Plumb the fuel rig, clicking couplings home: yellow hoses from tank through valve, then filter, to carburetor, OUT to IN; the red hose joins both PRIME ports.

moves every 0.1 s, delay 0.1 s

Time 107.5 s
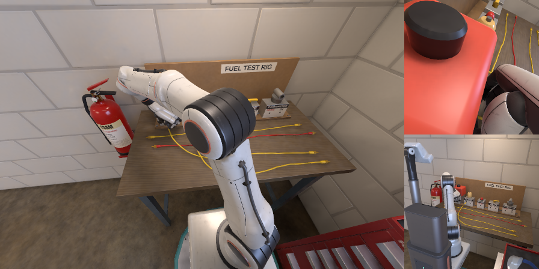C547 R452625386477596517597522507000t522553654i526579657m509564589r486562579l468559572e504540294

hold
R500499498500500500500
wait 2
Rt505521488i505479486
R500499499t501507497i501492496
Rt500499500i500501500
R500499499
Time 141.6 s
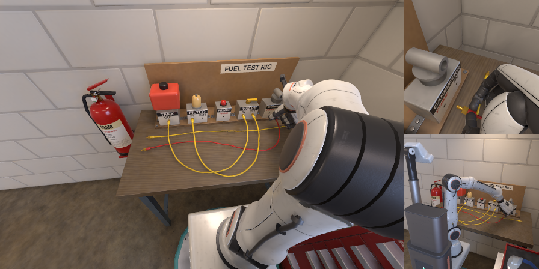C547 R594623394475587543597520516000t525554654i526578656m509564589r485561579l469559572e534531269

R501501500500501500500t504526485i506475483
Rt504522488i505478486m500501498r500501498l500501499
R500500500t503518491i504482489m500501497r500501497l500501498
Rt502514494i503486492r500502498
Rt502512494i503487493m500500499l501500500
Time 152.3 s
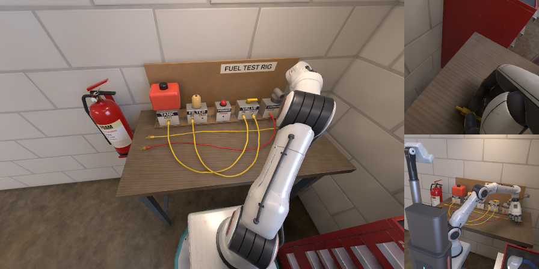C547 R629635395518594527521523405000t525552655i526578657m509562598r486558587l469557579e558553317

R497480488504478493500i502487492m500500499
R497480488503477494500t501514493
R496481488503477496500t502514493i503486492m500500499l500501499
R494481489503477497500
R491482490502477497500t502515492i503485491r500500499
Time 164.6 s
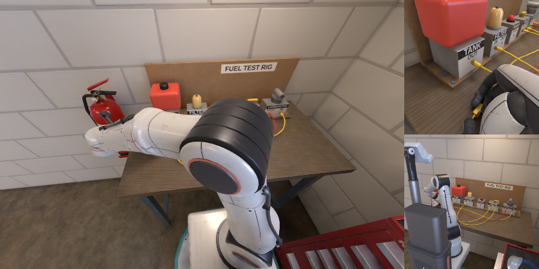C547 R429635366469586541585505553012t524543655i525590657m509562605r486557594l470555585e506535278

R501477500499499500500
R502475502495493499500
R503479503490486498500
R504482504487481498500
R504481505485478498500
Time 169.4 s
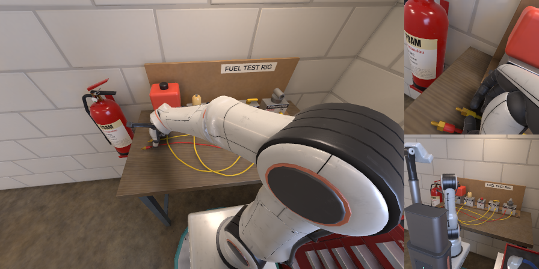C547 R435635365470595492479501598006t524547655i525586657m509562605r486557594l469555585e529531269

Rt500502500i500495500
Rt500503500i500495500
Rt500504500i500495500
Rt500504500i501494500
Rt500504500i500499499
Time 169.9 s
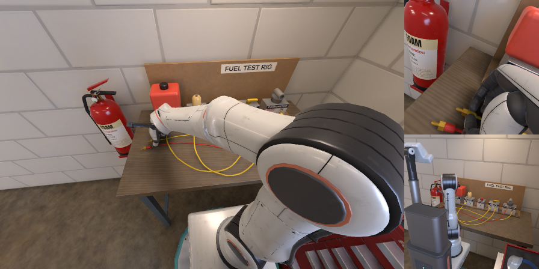C547 R435635364470595492478502598000t524551655i526579657m509562605r486557594l469555585e529531269

Rt501504498i501495497m500500499r500500498l501500499
Rt501505498i501494497m500500498r500500497l501501498
Rm500500497r500500497l501501497
Rt500505497i501493497m500500497r500500497l500501497
Rt500506497m500500497
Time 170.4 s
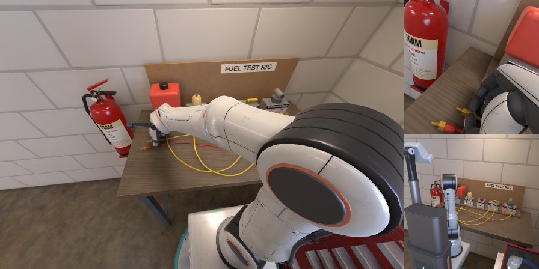C547 R435635364470595492478502598000t525551655i526578658m509562602r486557591l470556582e529531269

R501501499t501507497i502492496r500500498l500500498
hold
Rt501509496i502491495m500500499r500501498
hold
Rt501510495i501490494m500500499l501500499
R501501499
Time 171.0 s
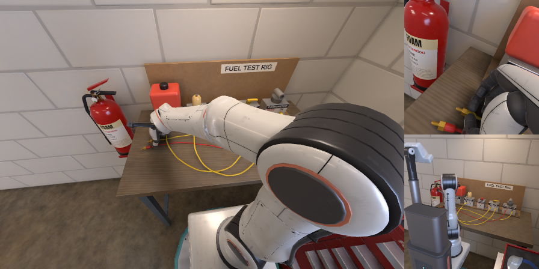C547 R435635364470595491478502598000t525551655i527578658m509562600r486558588l469557580e529531269

Rt501511495i502489494m500500499
R501500499500501501500
R503493499500503504500t501512494i502488493m500500499r499500499l500500499
R506484498499506507500
R512476498498513510500t502514493i503486492m500500498r500500498l500500498
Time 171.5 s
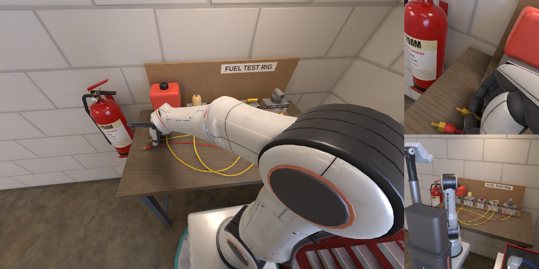C547 R435634364467594492480501598000t524551655i526578657m509562598r486558588l470557580e530531268

R517473498498518511500
R524474498499522509500
R529478500499523506500t501515492i502485491
R533482501499523504500
R536487502499524502500t502517492i503484491m500500499r500501499l501501499
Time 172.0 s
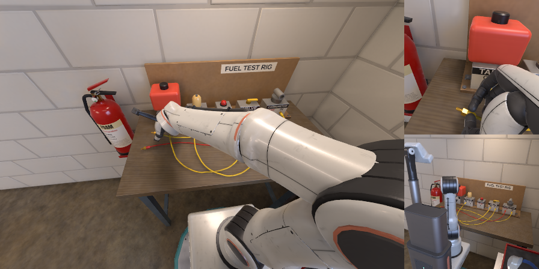C547 R445621365451587503513503599000t524551655i526578658m510562596r486558586l469557578e540531256

R538490503499524501500i503483490
R538493503498524501500
R538496503498524501500t502518490i502482488
R537497504498523500500
R537499504497524500500t506519490i497482488m500500499r499500499l500500499
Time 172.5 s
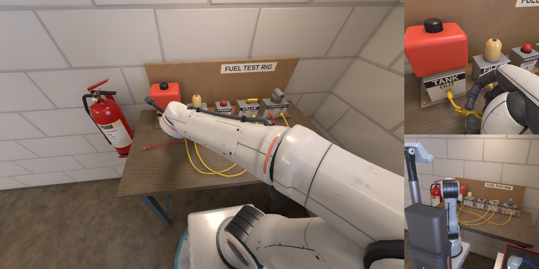C547 R464616367452585523554508584000t522552655i533577658m510562596r486559585l470558577e547533248

R538500505496525501500
R537501507496524501500t506520489i503481488m500501498
R536502508496523501500
R535505510496524501500t505522488i504480487r500501499l501500499
R534508512496524501500
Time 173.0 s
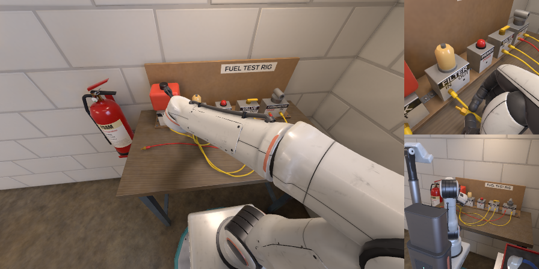C547 R484617371462585536584516552000t525552656i526577657m510563594r486559584l469558576e546533249

R529512516496524502500t504523487i505479487r500501499
R524515519497522502500
R515516518497514501500t504524486i505479486m500500499r500501499l500501499
R507514515
R503507508t504525485i505478485r500500499
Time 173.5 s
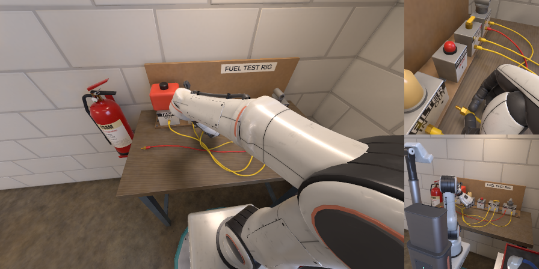C547 R498624380473586543596522516000t525551656i526577657m510563593r486560583l469558575e536531260

R501501502500500499500
Rt504526484i505477484m500500499r500500499l501500499
hold
Rt504528483i505476483m500500499
R500498503496499499500
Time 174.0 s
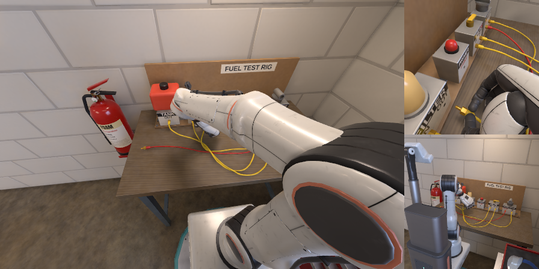C547 R499625382474587542597521514000t525552656i526577657m510563592r486560582l469559574e534531262

R499497507491498499500i505475483m500500499r499501499
R498496510488497499500t504529482i505474482l500500499
R498496511488497498500
R499497510490498498500t505530481m499501499r500501499
R499499508493498499500i506473481
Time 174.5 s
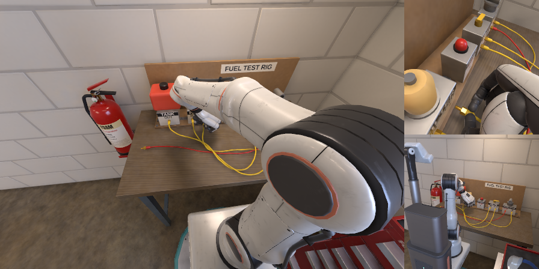C547 R498624384475592529597521515000t525552656i527577657m510563591r485561581l469559573e529531271

R500499506497499500500
R501499504t505529482i506474482m500500499r500500499l500501499
R501500503t504526485i505478486m500501497r500501497l500501498
R501501502t504522488i504482489m500501496l500501497
Rt503517490i503485491r499501497l500501498
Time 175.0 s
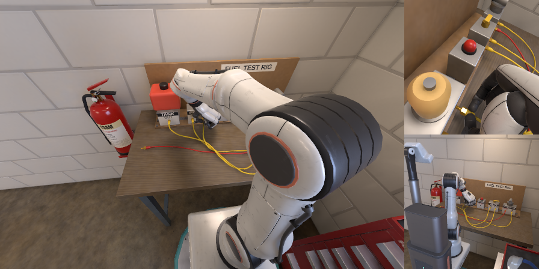C547 R498625388476595521597521514000t525552656i526577657m509564589r486561579l468560572e527531276

R501500502t504520489i504483490m501500500r499500500l501500500
R500500504t504523487i504480488m500499502l501500501
R500499506t505526484i505478485l501499502
Rt506528483i506475483r500500501
Rt507530481i506472480m500500501
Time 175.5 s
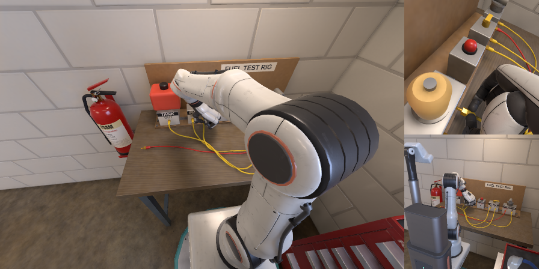C547 R498625388476595521597521514000t523552655i526577658m509564587r485562578l468560571e526531277

hold
hold
hold
R501499498
R501499493501500500500
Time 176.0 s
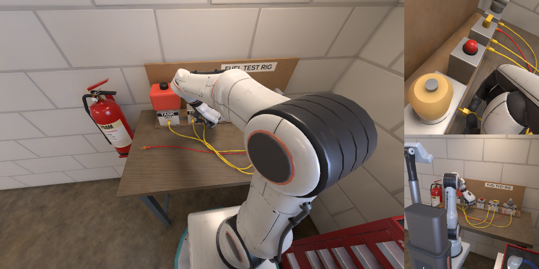C547 R498625389476595521597521515000t523552655i526577658m509564589r485561579l468559572e526531277

R502500488505500501500t507528483i506473481
R502500487509500501500t506525486i505477484m500501499r500501498l500501499
R502500487512500501500t505521489i504481488m500501497r500501497l500501498
R501500489512500501500t504517491i503485491m500501498r500501498
R502499491509500501500t504515492i503487492m500499500r499500500l501500500
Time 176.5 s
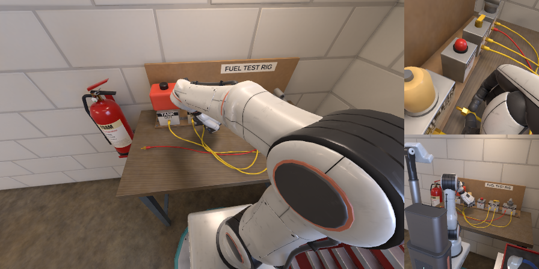C547 R498625384475590534596520518000t524552655i526577658m509565586r486562577l468560570e531531267

R502499494506500501500m500499502r500500501l501499502
R501500497
hold
hold
hold
R501498504495501499500
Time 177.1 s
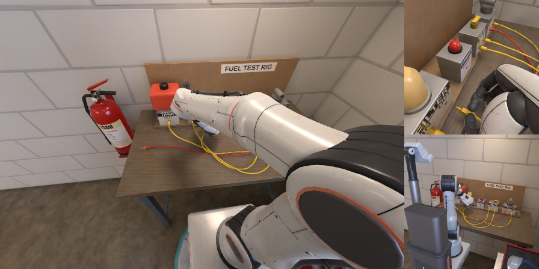C547 R498625382474587541596520519000t525552655i527577658m509564588r486562578l468560572e534531261

R501498508489501499500
R500499511485502499500t503517491i502485491m500500501r500499501
R499499512484502499500t503520489i502482489
R499499511487501499500t504523487i501479486
R499500508491501499500t504526485i499477484
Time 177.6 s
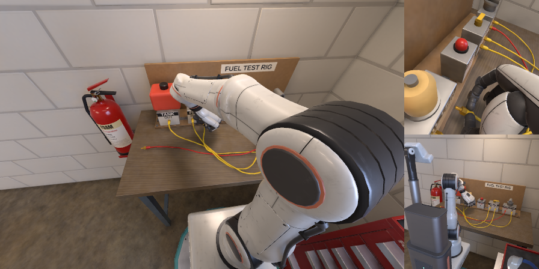C547 R498624385477594524597521512000t526552655i532576658m509564589r486561579l468559572e528531273

R500499505495501499500t506528483i504475482
R500499504t506531480i505473480
R501500503t506529482i505474482
R501502502t506525485i505478486m500500498r499501498l501501499
R501502501t504521488i503482489m500501497r499501497l500501498
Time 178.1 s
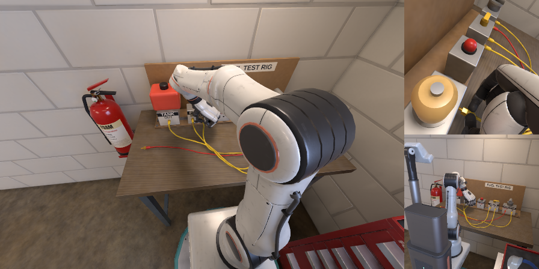C547 R498625388478596515597521509000t525552655i527577658m509564589r486561579l468559572e525532280

R502501501t504517491i502486492r500502498
R501500503t505520489i503483490m501500500r500501500l501500500
R500499504t506523487i504480488m500499502r500500501l501499501
R500499504t506526485i505478485
Rt506528483i504475483r500499501l501499501
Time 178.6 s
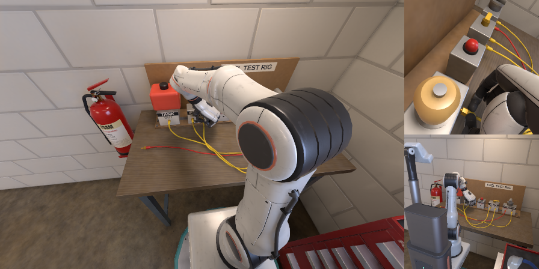C547 R498625389478596515597521509000t524552655i528577658m510565587r486562578l468560571e524532281

Rt507531480i505473480l501500501
hold
hold
R500498504500501500500
R499496507500503500500
R499496510500503500500
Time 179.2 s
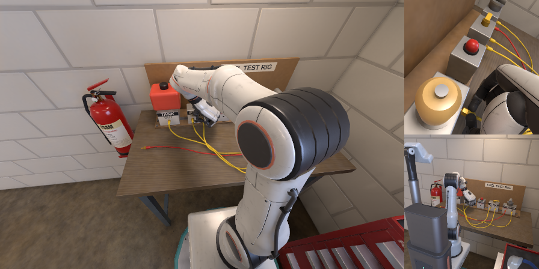C547 R498625389478596515597521508000t524552655i527577658m509564588r486561579l468560572e524532282

R499497510499503500500
R499497511t505529482i506472479m500500501
R499498512500502500500
R499498511
hold
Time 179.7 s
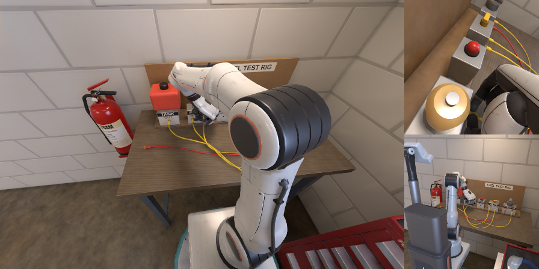C547 R497624392479597515598521503000t520553655i526578658m509564589r486561579l468560572e522534286

hold
hold
hold
R501498502t506521489i505478486
R502499497t502506497i502493496
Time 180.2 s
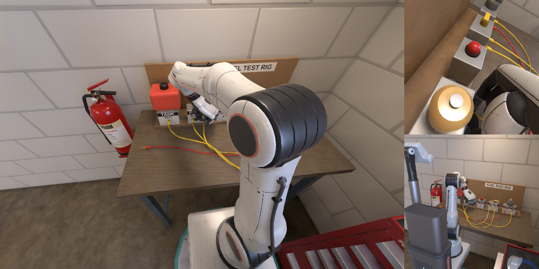C547 R497625393479597515598521502000t520553654i526578659m509564589r486561579l468560572e522534287

R502499496500499500500t500499500i500501500
R501500495501499500500t499499500
R501501493503498500500t499498500i499503500
R502503491504497501500t499497500i499503500
R502503490505497501500t501494499i499508499m500499503r500499502l500499502
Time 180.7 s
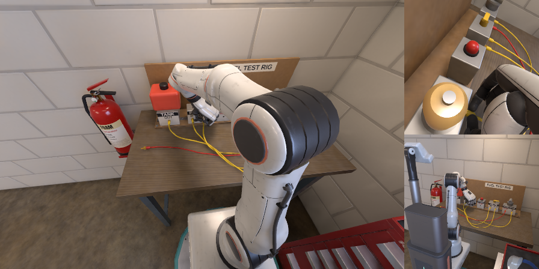C547 R498625390479596518598521505000t520551655i526580659m509564589r486561579l468560572e523533282

R502503491505497500500t503495500i500505499m500498509r500498506l501498505
R501502492505497500500t503498500i500502499m500497511r500495507l502496506
R501502493504498500500t502502500i500499499m500499510r500498508l501498507
Rt502503500m500500507
R501500498m500500503r500500506l500500504
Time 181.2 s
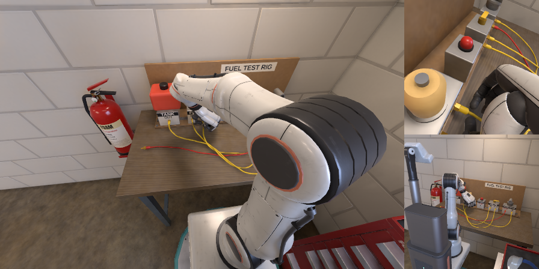C547 R498627387477594525597521512006t523546655i525586657m509561601r486557587l469556579e527531274

Rm500501502r500500503
Rr500500503l501500503
R501499500t500502500i500497500m500501502r500500502l501500502
R501499501t500504500i501495500
Rt500504500i501495500
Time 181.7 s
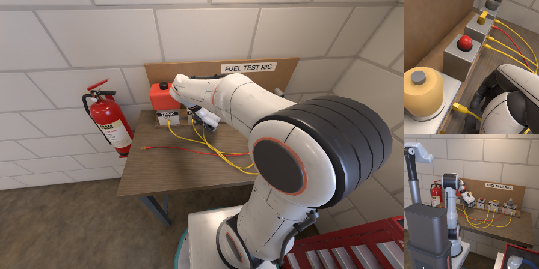C547 R498627386477594525597521512003t524549655i525585657m509562605r486558593l470556584e527531274

Rt500504500i501494500
Rt500504500i500495500
R501500501t500504500i500494500
Rt501505499i501494499
Rt501500499i501494498
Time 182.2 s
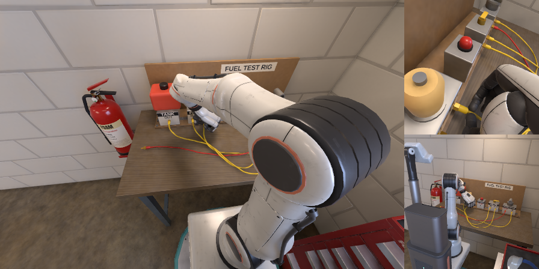C547 R498627387477594525597521512000t524553656i526577658m509562606r486557594l470556584e527531274

Rt501506496i501493496m499500499r500500499
R500500501t503518490i504483489m500500496r500500496l500500497
Rt505528484i506475482m500499495l501500496
Rt505530483i506474481m500500495r500500496l501501496
Rt505528483m500500495r500500496l501501496
